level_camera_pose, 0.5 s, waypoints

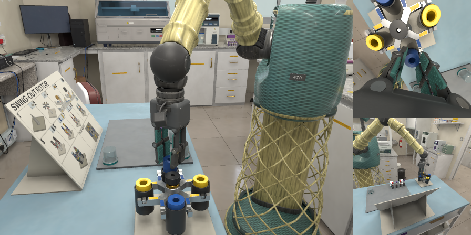R -14 330 575, 0 100 1, -84 -1 54, 31. Camera 475, 0 37 93, 100 -1 0
R496582394500600501416499554031

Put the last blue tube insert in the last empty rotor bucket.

R497587394499600500416500554000
